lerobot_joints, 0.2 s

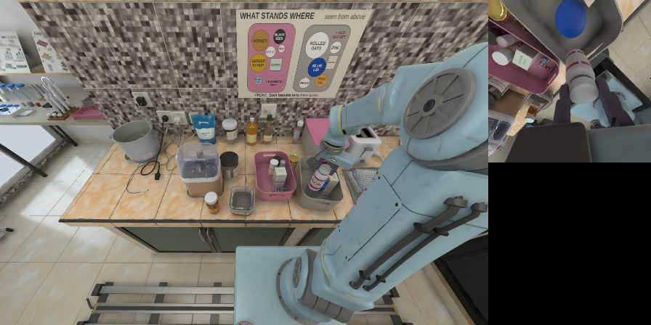R joints 20 5 5 125 -16 58 10, 395 -90 1109, 0 0 -100, -64 -77 0, 36. Torso joints 572. Base. Head 0 49. Camera 18 185 1557, 66 0 -75, 0 -100 0
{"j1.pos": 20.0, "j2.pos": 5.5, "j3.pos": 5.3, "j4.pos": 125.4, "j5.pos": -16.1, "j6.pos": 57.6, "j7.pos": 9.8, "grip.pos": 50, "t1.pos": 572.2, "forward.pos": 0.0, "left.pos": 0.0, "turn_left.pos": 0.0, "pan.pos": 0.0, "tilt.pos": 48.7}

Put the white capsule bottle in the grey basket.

{"j1.pos": 19.9, "j2.pos": 6.0, "j3.pos": 5.3, "j4.pos": 125.8, "j5.pos": -15.9, "j6.pos": 56.6, "j7.pos": 10.2, "grip.pos": 0, "t1.pos": 572.1, "forward.pos": 0.0, "left.pos": 0.0, "turn_left.pos": 0.0, "pan.pos": 0.0, "tilt.pos": 48.7}
